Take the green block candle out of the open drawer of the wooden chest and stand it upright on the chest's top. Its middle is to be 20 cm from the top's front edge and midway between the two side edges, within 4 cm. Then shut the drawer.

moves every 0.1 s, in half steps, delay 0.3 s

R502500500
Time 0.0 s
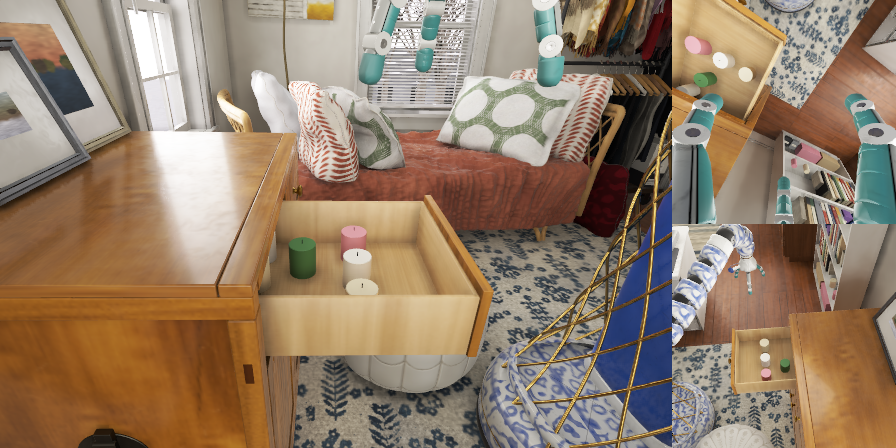C527 R522503337500600500503500400142t500418647i571541647m429541647e555432394

hold
Re496508499
Re496516499
Re494526501
Re495524497
R504502499
Re497524494
R502502502t500504500i496498500m504498500
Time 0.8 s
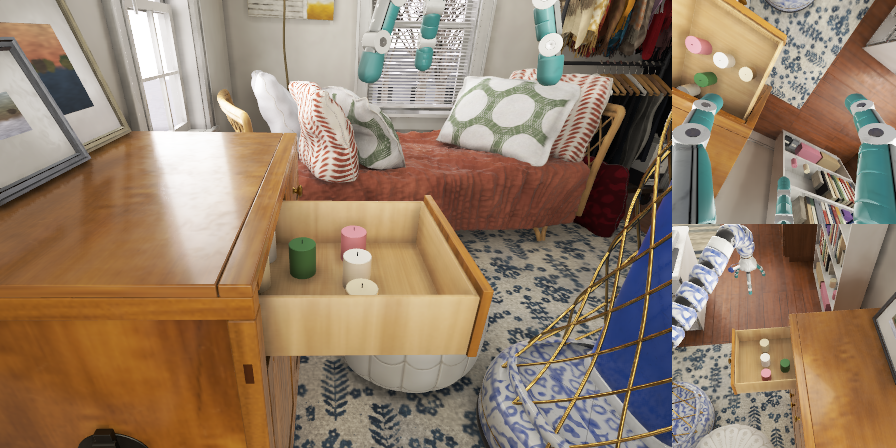C527 R522502336500600500502500400142t500418647i571541647m429541647e555436394

R494512509498498500500t500512500i490494500m510494500
R485528525498496498500i490494500m510494500
R472542542496492499500t500510499i491495499m509495499
R462552554493488497500t500507500i491495500m509495500
R454562566491486498500t500506500i490495500m510495500
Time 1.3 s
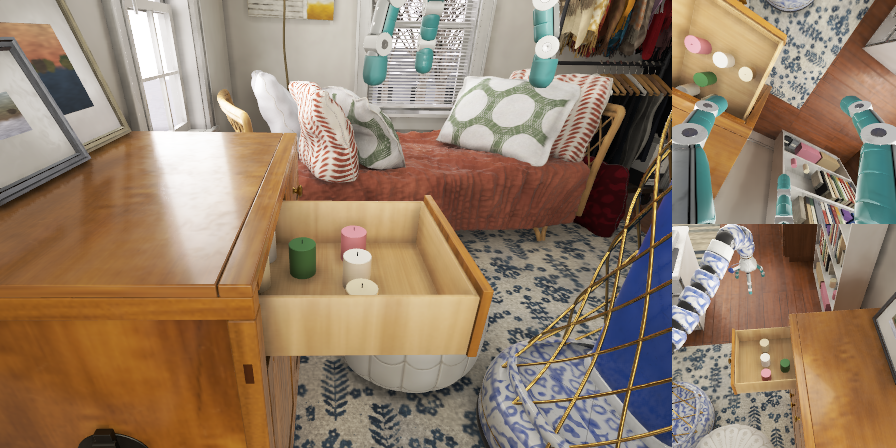C527 R521504338500600499503499400128t500428647i562536647m438536647e554441395

R448572576492484500500t500505500i490494500m510494500
R447582582492482502500t500506500i490494500m510494500
R448584586494482503500t500507500i491495500m509495500
R450584585495482505500t500508500i496498500m504498500
R451582585498482509500t500508500i496498500m504498500e486552576
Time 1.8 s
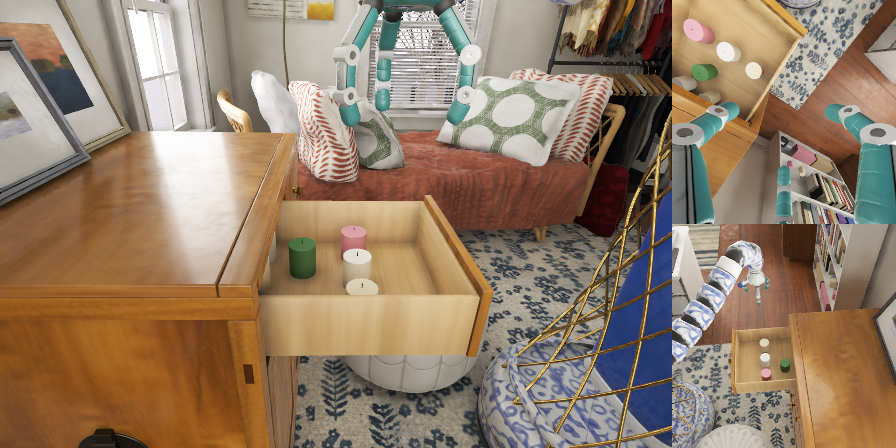C527 R512517351502600495513494401101t500438647i549528647m451528647e548451409

R464566568498486509500t500509500i498499500m502499500
R476544545499490506500t500503500i490494499m510494499
R485528527499494504500t500499500i499499500m501499500
R490522520501496504500t500506499i494496499m506496499
R491520518501496504500t500502500i504502500m496502500
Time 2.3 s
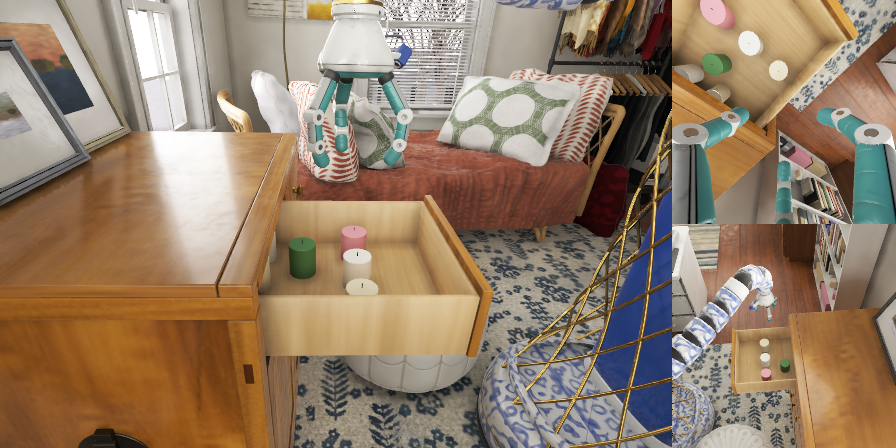C527 R502532367498600492525493403082t500449647i542524647m458524647e546461423

R491518518501496504500
R491518518501496504500
R491518516501494504500
R491520518501496504500
R491522518501496504500
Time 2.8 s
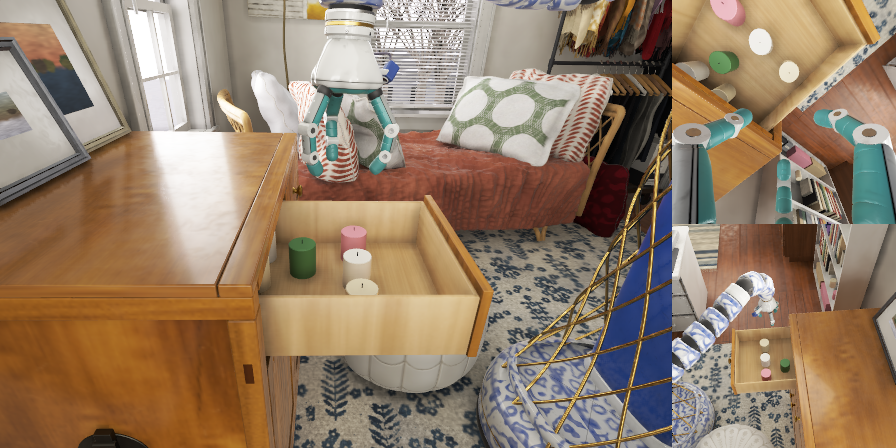C527 R500536371496600493528494404081t500451647i541524646m459524646e546462426

R494524522501496506500e537606479
R492524524501496506500e561644447
R491528528501496506500e568648442
R490534541501498506500e568638444
R490546555503500506500e566624450
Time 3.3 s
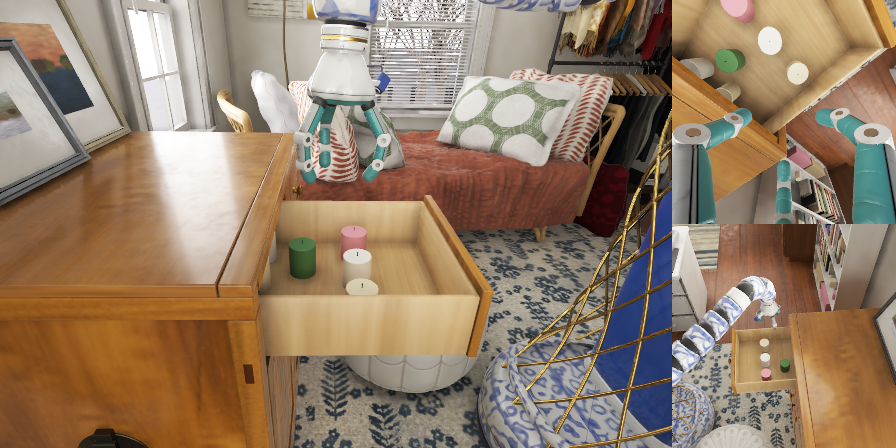C527 R498539373494600493532495406082t500451647i542524646m458524646e547467427

R488552564505500505500e561608457
R490562571505498507500e560600462
R488570576508496509500e560594462
R486572574509494513500e559584466
R483570571509490517500e559578466
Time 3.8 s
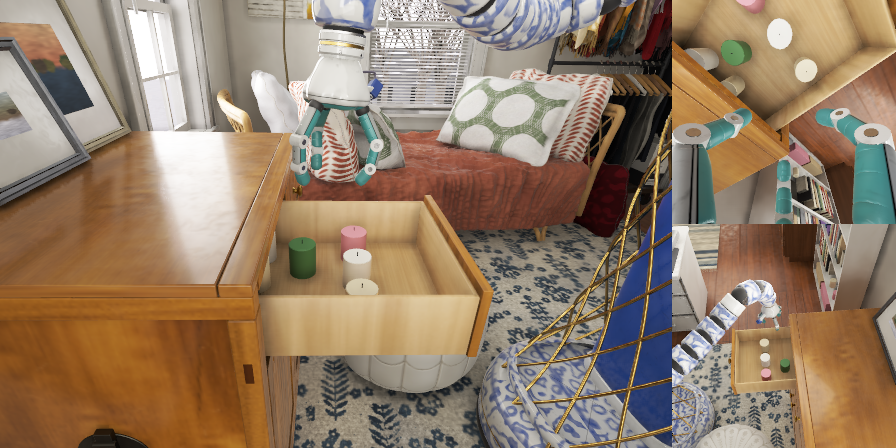C527 R495543377489599492536497407082t500451647i542524646m458524646e555484420

R483570569510488520500e560578462
R481568567511488522500e555584459
R479576571513486526500e556590464
R479580578516486531500
R481580579516486531500
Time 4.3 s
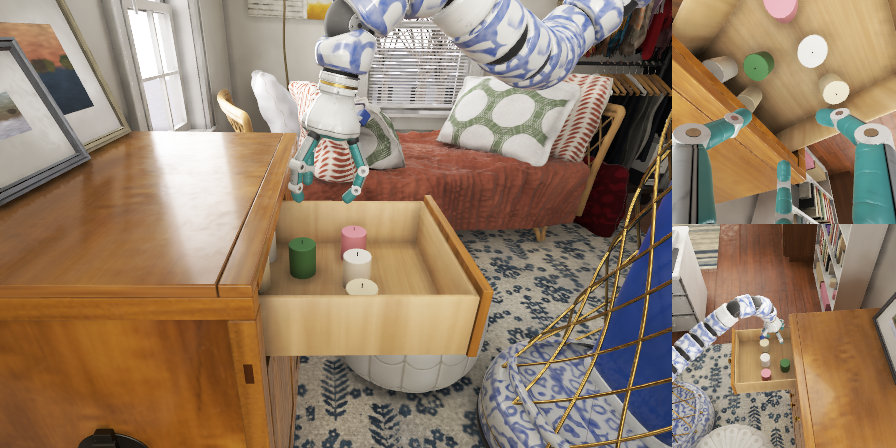C527 R491556391479598495542505409082t500451647i542524646m458524646e567502414

R485570570514486532500
R489556557513490526500
R492544542511492522500
R495528527507494517500
Re512536500
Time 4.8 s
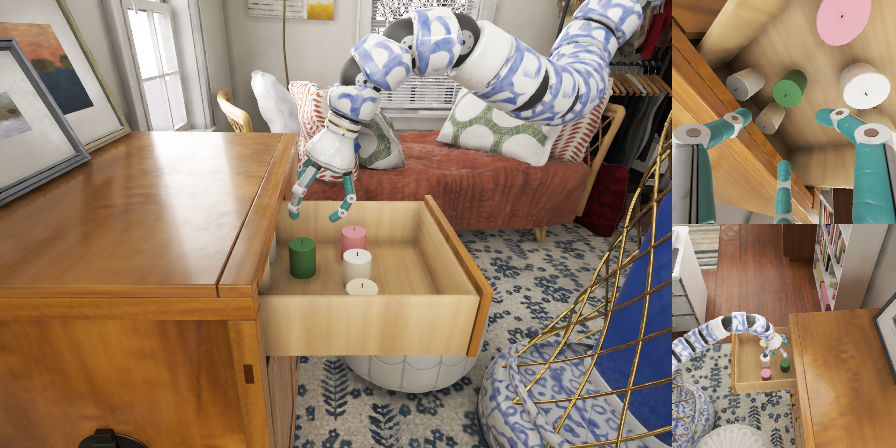C527 R486571407461592501548521415082t500451647i542524646m458524646e579519412

hold
hold
R500502498
hold
hold
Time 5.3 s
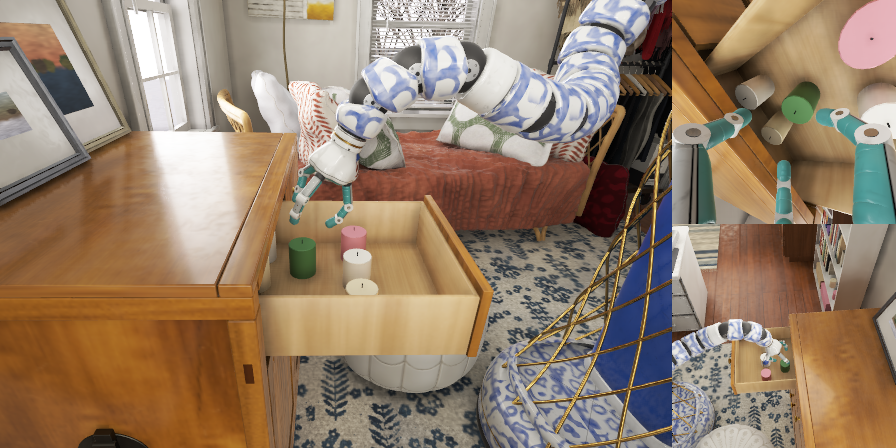C527 R485574410455589502549527417082t500451647i542524646m458524646e582526412

R502500500
hold
hold
R504500497
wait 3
R498520498
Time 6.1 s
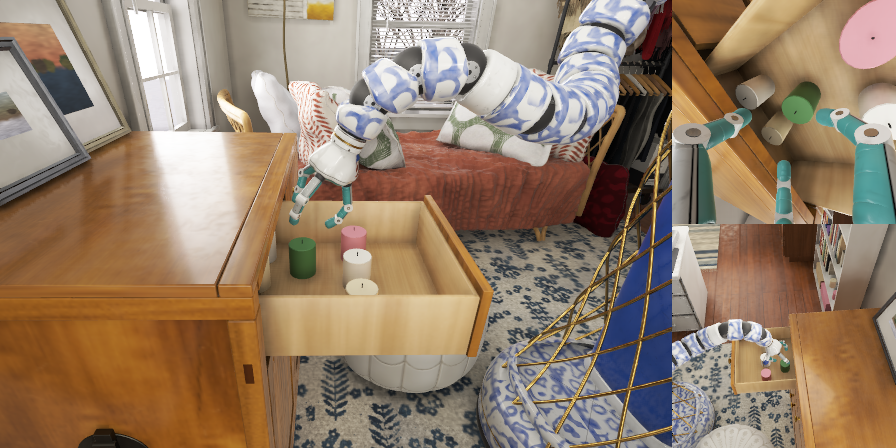C527 R485574410455589503549527417082t500451647i542524646m458524646e583526412

R493542497
R489564498
R489574496500500500500
R493576497500500500500
R496574501
R502566500
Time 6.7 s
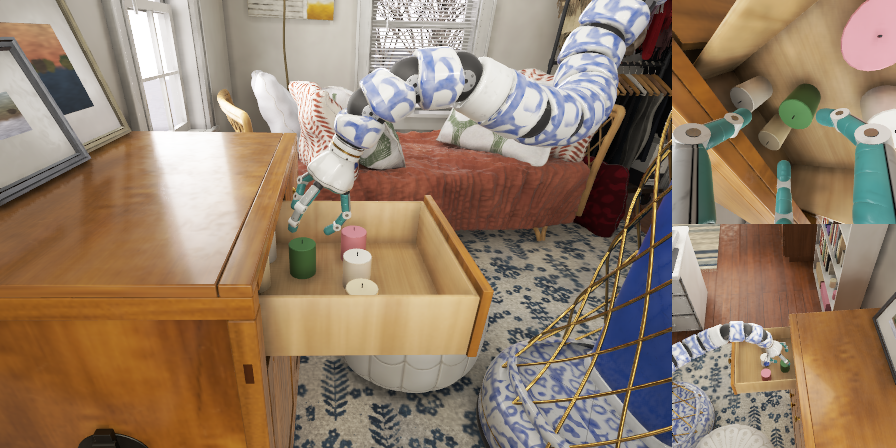C527 R484581410455589503549527417082t500451647i542524646m458524646e581530414

R502554498
R502534500
R502518500
hold
hold
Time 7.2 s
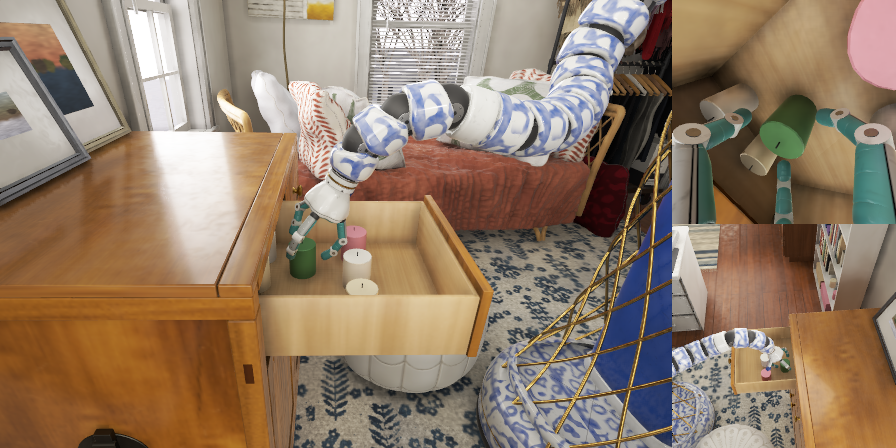C527 R483595410455589503549528417082t500451647i542524646m458524646e581537417

hold
Rt500505500i496498500m504498500
hold
Rt500505500i496498500m504498500
Rt500505500i496498500m504498500
Rt500505500i496498500m504498500
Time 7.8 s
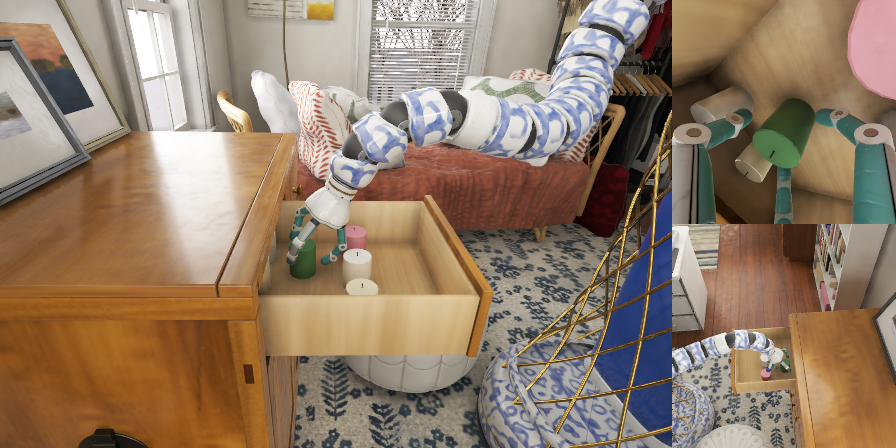C527 R483596410455589503549527417076t500454647i540523646m460523646e581537417

Rt500505500i496497500m504497500
Rt500505500i496497500m504497500
Rt500505500i496498500m504498500
Rt500505500i496498500m504498500
Rt500505500i496498500m504498500
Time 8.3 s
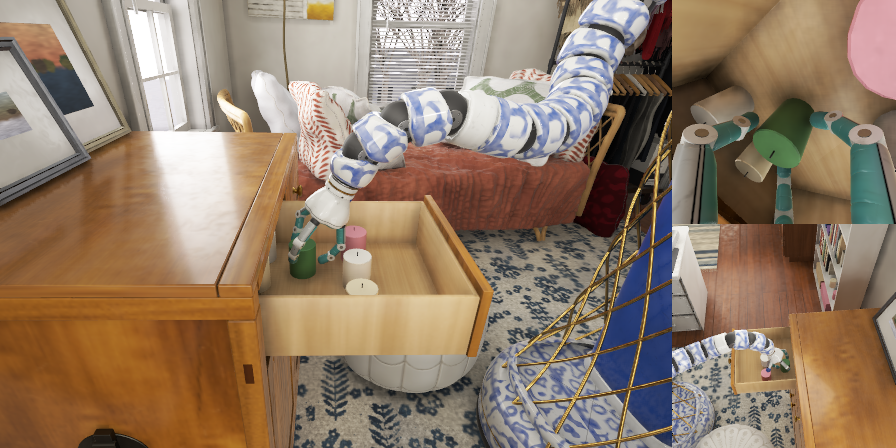C527 R483596410455589503549527417064t500461647i535520646m465520646e581537417

Rt500506500i496498500m504498500
Rt500501500i499500500m501500500
Rt500505499i495497499m505497499
Rt500508497i490494497m510494497
R502498500t500511496i487492496m514492496
R502486500
R502470500
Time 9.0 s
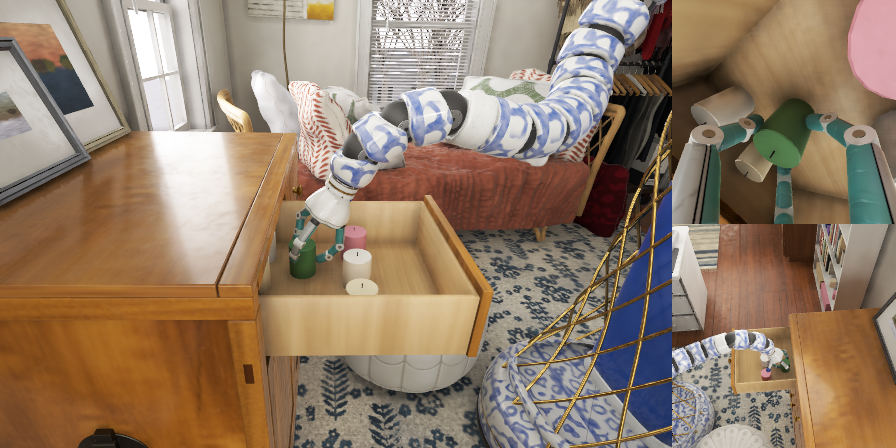C527 R483596410455589503549527417055t500466647i531518647m469518647e581537417

R502448498m511491496
R502430498
R500418498
R501414496
R500420498
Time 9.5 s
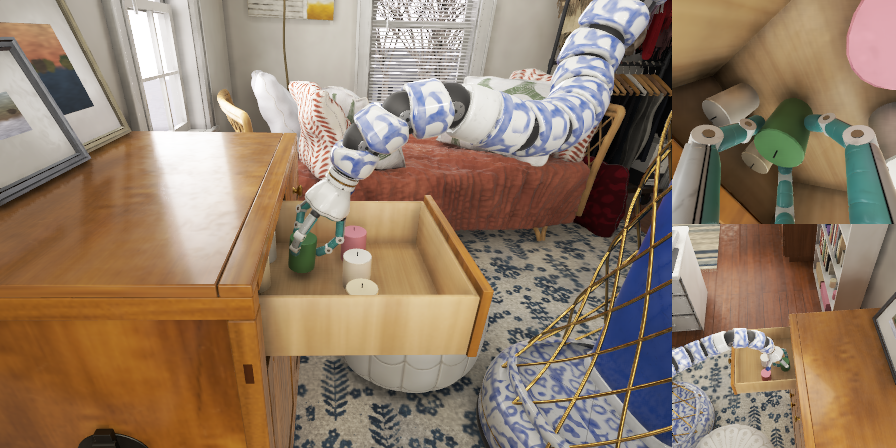C527 R483589410455589503549527417052t500467646i530517646m470519646e581534416

R500432500e495452483
R500454498e494466489
Re496476491
Ri489494496m510490496
R500498500
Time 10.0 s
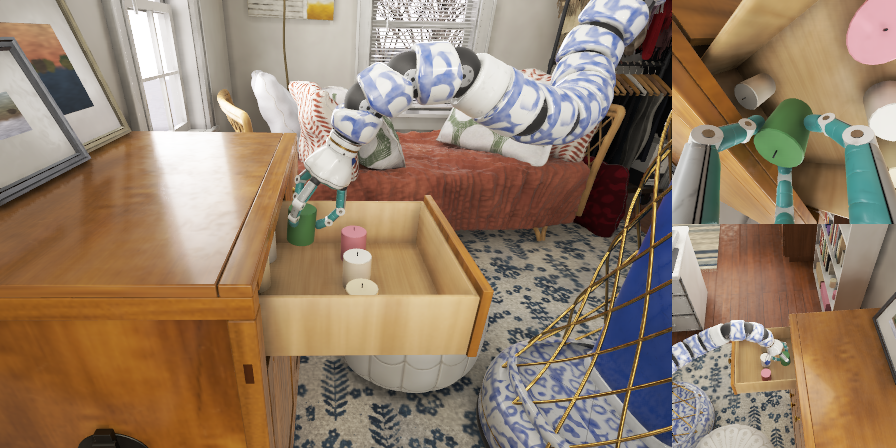C527 R483574410455589503549527417052t500467646i530517646m470519646e580526413

hold
hold
hold
R505478505500500492500
R509454513501500485500
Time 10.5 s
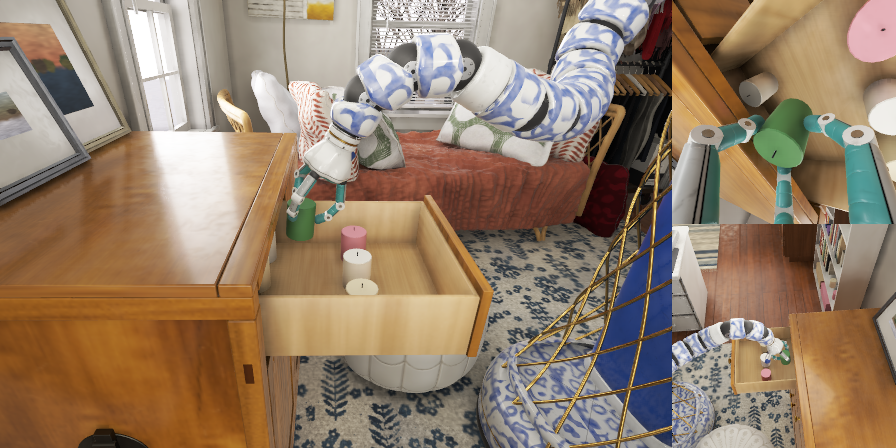C527 R483573410455589503549527417052t500467646i529517646m470518646e580525412

R512424522502498481500
R511406526503498483500
R496392531502496489500
R474386536501494496500
R437404541500492500500
R409434544500490498500
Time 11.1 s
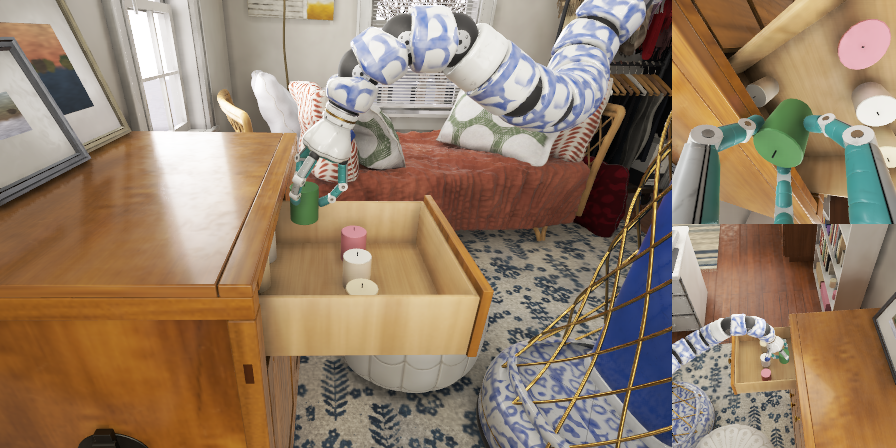C527 R485562413463593504552524418052t500467646i529517646m470518646e573515413

R386462551500488500500
R381482558500486498500
R386490561498486500500
R395496559498486500500
R399496559498486500500e398452612
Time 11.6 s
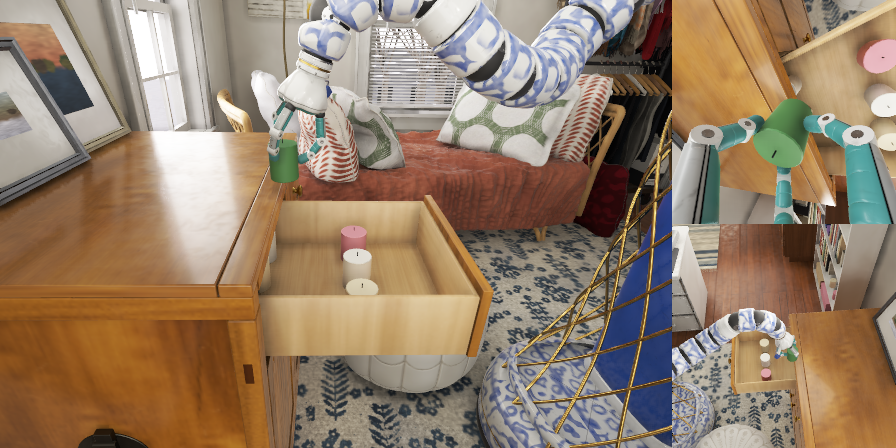C527 R469546422465594502557523421052t500467646i529517646m470518646e553503428

R399496557498486502500i491493497m511490496e403456597
R397492555497488505500e408454583
R400492552496488509500e421450577
R403498548496490513500e434446568
R413510533496492513500e445456543
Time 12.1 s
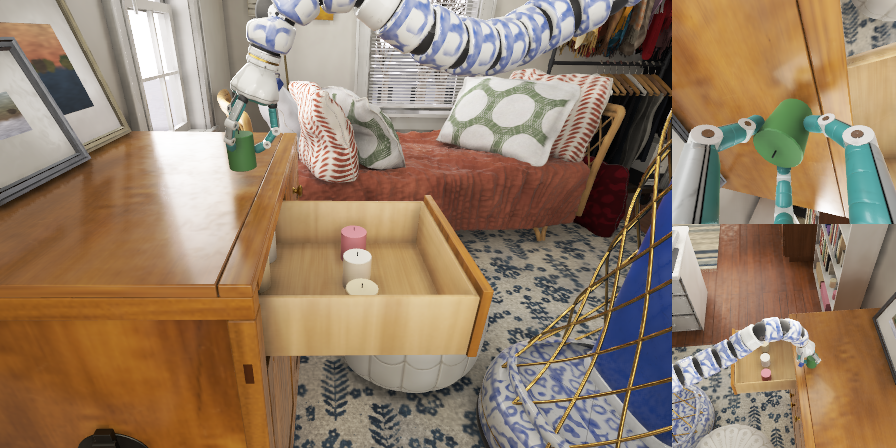C527 R447546434466594499565523428052t500466646i529517646m470517646e532493449

R428526518496494511500e454466523
R446530505e462470505
R465534499e471468500
R479532496e476464494
R489526494e482466493
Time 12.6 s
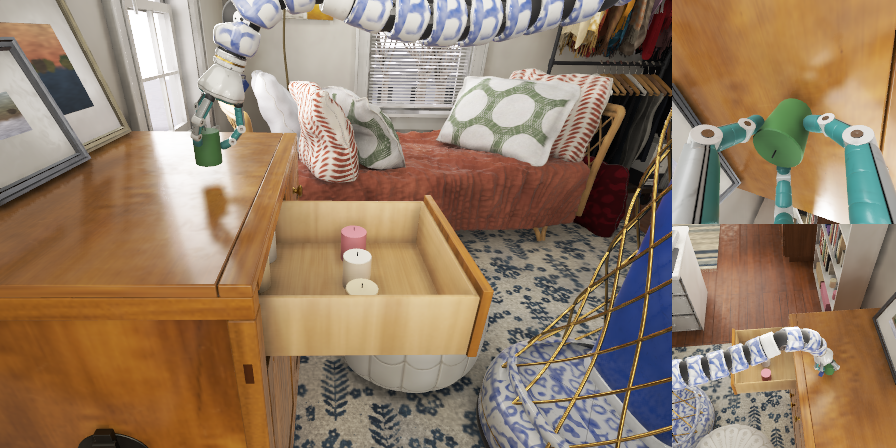C527 R428548442461592495568526431052t500466646i529517646m469517646e520484458

R495518497e489476496
R501508496500500502500e494484499
Re496490501
hold
Ri492495498m510490496
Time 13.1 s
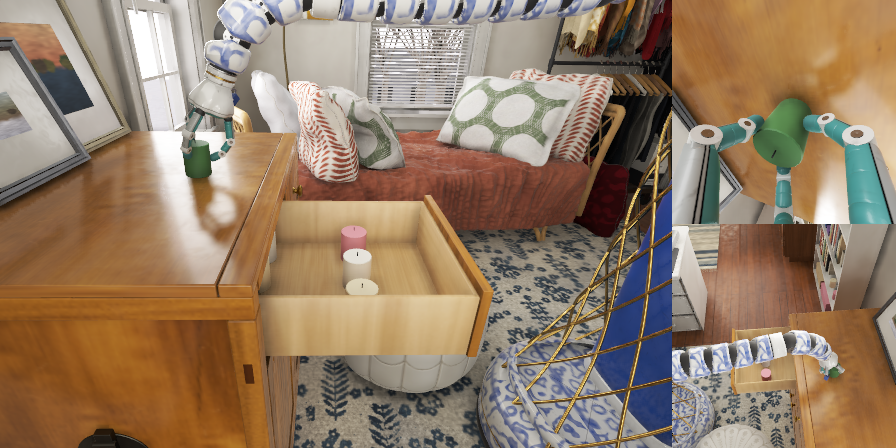C527 R424554442460591495568526431052t500466646i529516646m470517646e517479458

R501500496t500510498m510491496
R501502496t500505499i496498499m505496498
Rt500500499i500501500m500501500
Rt500498499i502501500m498502500
Rt500496500i504502500m496502500
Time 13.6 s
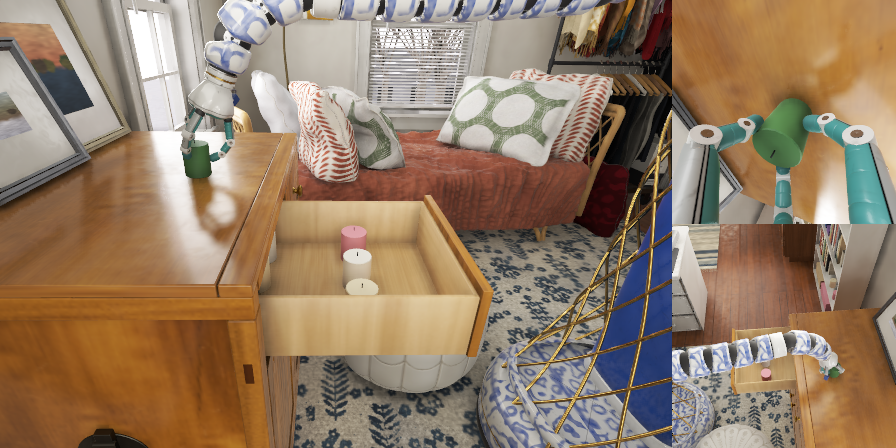C527 R424554442459591495568526431052t500465647i529516646m469516646e517479458

Rt500489500i511506500m490506500
Rt500486500i512507500m490506500
Rt500490500i509506501
Rt500497500
Rm499501500
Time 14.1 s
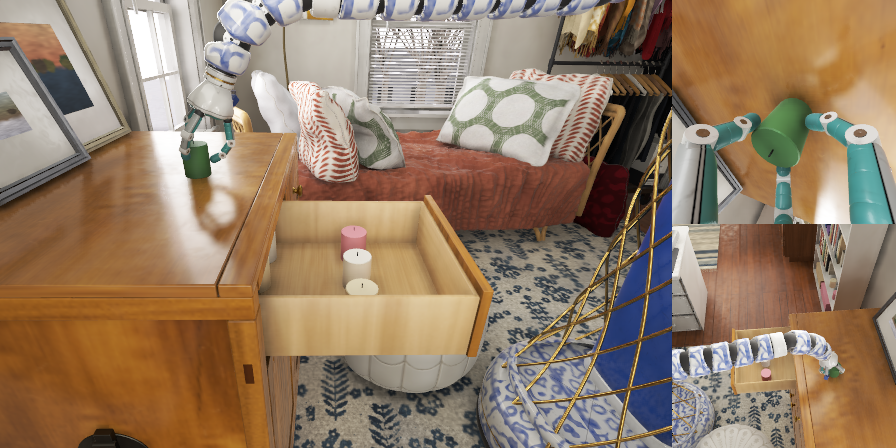C527 R424554442459591495568526431068t500457646i535520646m463520646e517479458

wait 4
R504498497
hold
hold
R504496497
R510480498
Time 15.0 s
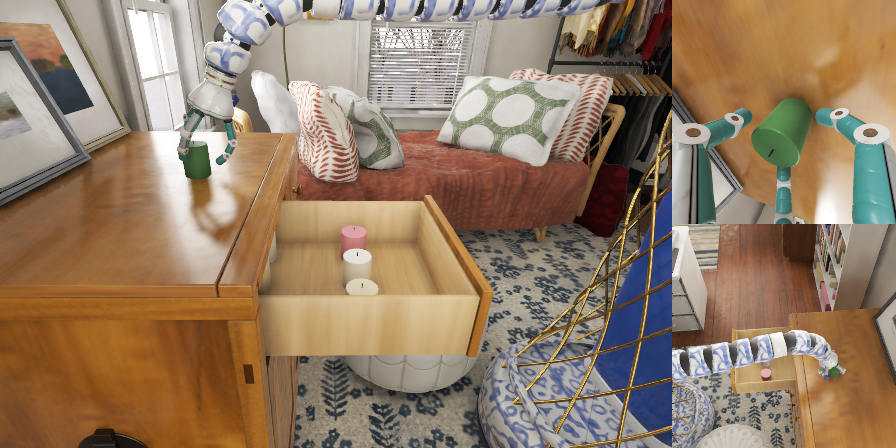C527 R424554442459591495568527431081t500451646i542524647m458524646e517479458

R516458499
R523436502
R527424501
R538434495498500498500
R551454480492500500500
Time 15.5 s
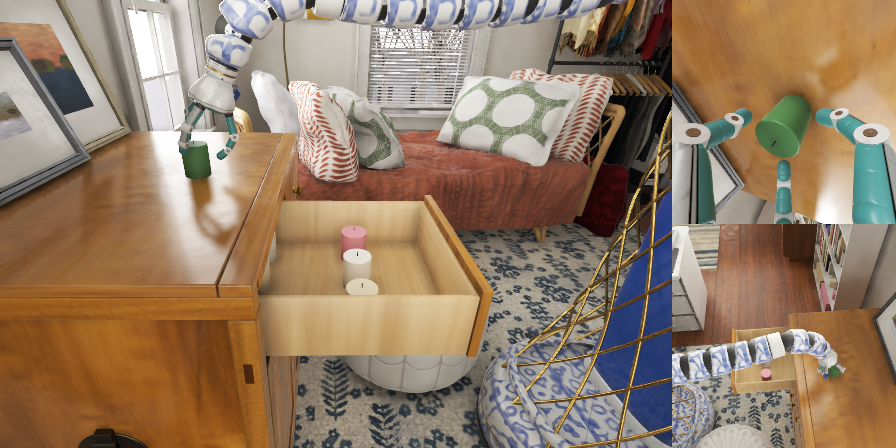C527 R425548442459591495568527432081t500451646i542524647m458524646e520483459

R561478470487502498500
R572502459484502499500e554560483
R578520450482502500500e565560479
R582534449480502502500e577560477
R581536447482502503500
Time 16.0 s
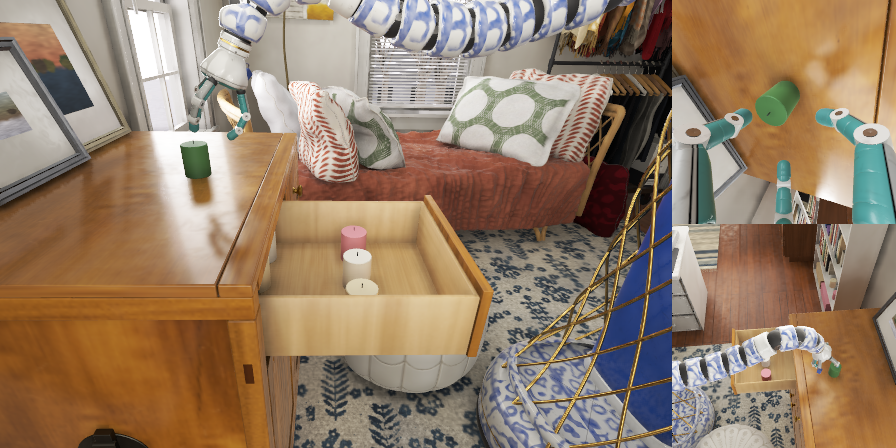C527 R435539438459590490567523430081t500451646i542524647m458524646e528491456

R580532452484500503500
R578532452486500503500
R586534452486500503500
R594536449488500500500
R607536444488500500500e598544418
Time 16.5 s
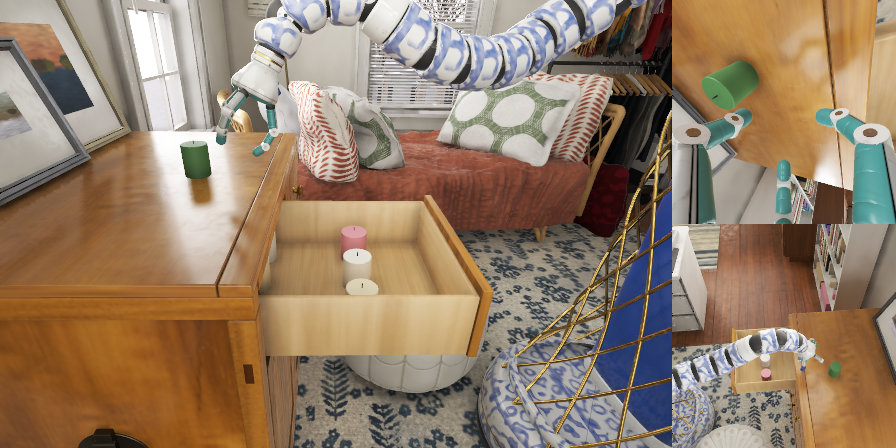C527 R451545427456587479566516427081t500451646i542524647m458524646e545506447

R617536440489500496500e603532412
R627538440491500494500
R629534440492500491500
R631532440494500489500
R633530439495500487500e604496416
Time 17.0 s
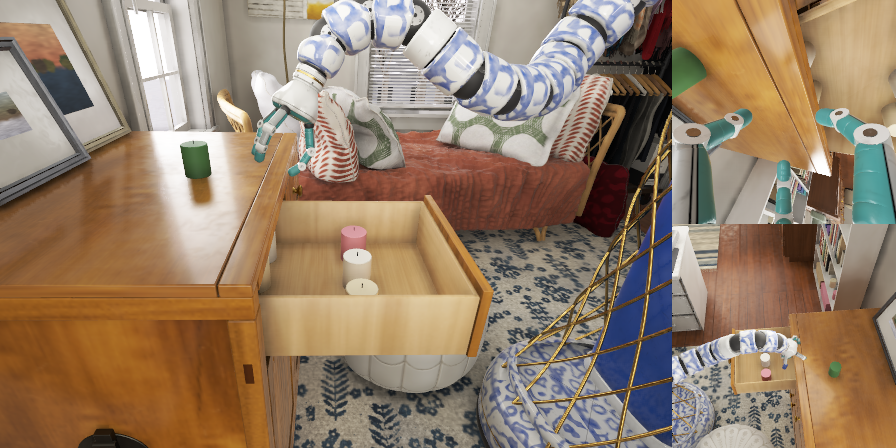C527 R472551416456585471566509425081t500451646i542524647m458524646e565516431

R633528439497500486500e602484417
R635526439497500484500
R635526441498500482500
R633526439498500482500
R631522442499500484500e591496443
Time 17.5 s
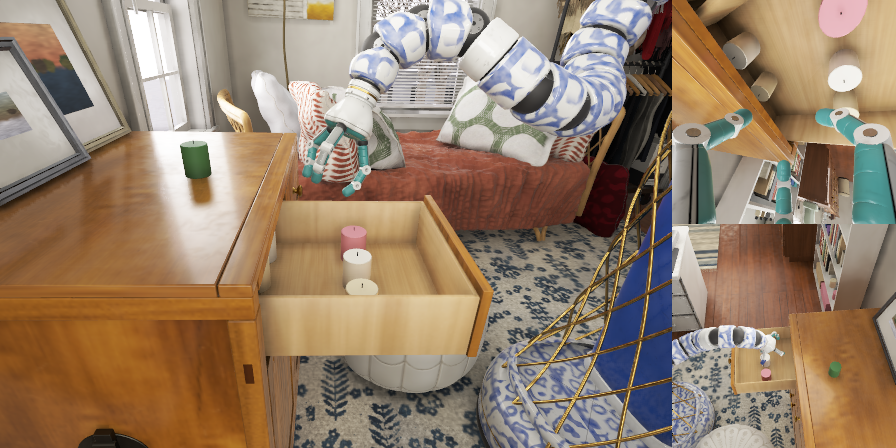C527 R499557404461586467566501425081t500451646i542524647m458524646e587518414

R633522439500500482500e593494445
R635520441500500482500e594494449
R635522441500500482500e593494453
R633520441500500482500e597486454
R634520443502500481500e597480456
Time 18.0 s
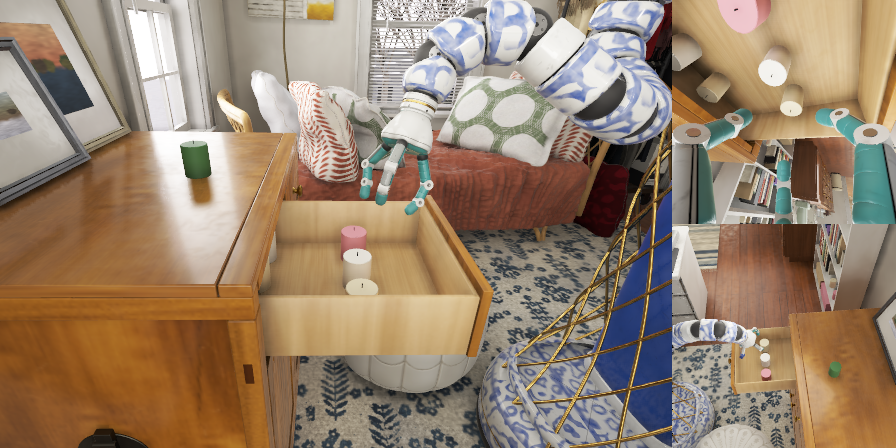C527 R526561392471589465565492425081t500451646i542524647m458524646e608518402

R635518443504500481500e602482460
R638516444505500483500e601484464
R631522450507502484500e602490470
R620540456511504486500e597500477
R595566463516508489500
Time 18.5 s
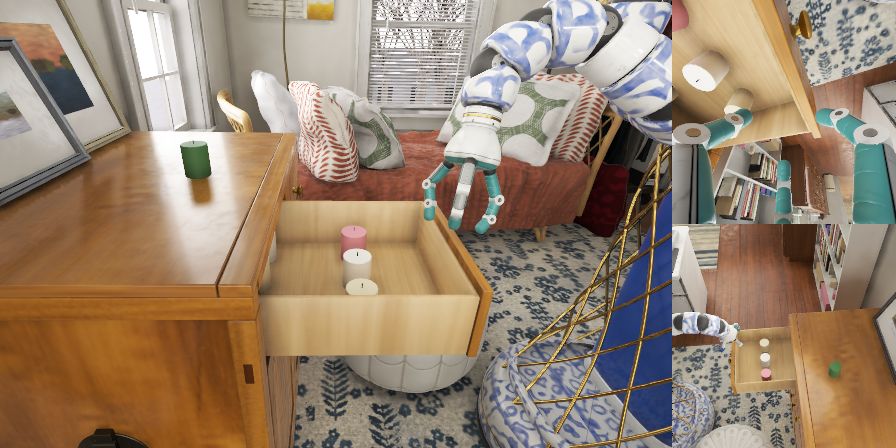C527 R554564381482592466564485424081t500451646i542524647m458524646e629516394

R558588474517512495500e560554504
R530596486518512500500e537566511
R513590495516512501500
R506570497513508502500
R502540498
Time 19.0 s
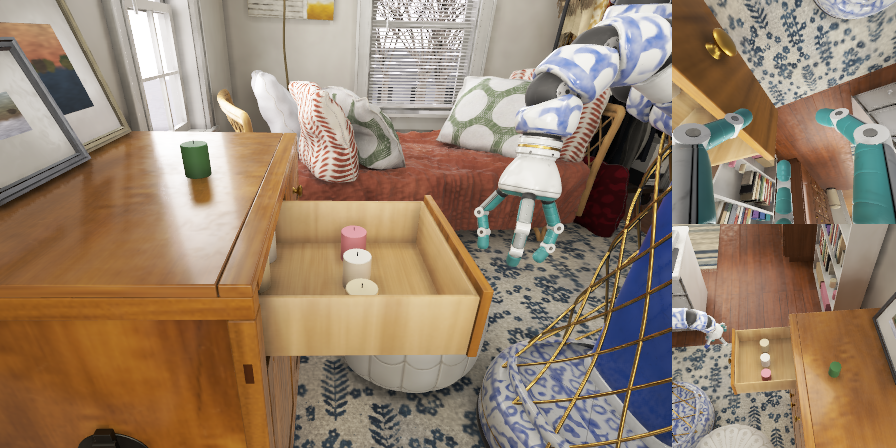C527 R571577374486596477558489419081t500451646i542524647m458524646e645522393

hold
R502508500
hold
hold
hold
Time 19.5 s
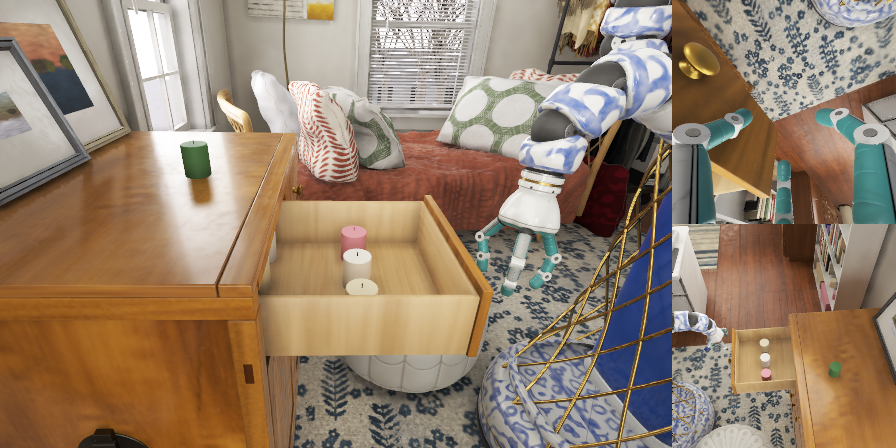C527 R571586374485597482555493417081t500451646i542524647m458524646e647528394

hold
R500502500
R498504502
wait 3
R491502498501504506500
R483504497502506510500
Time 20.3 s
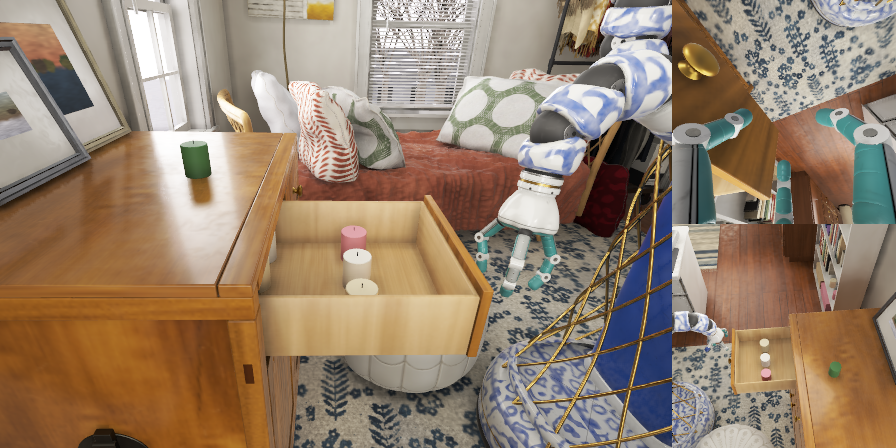C527 R571586374485597482555493417081t500451646i542524647m458524646e646528394

R475504497505506513500
R469504496505506515500
R460504496503506516500
R451504497501504514500
R433504499498504513500
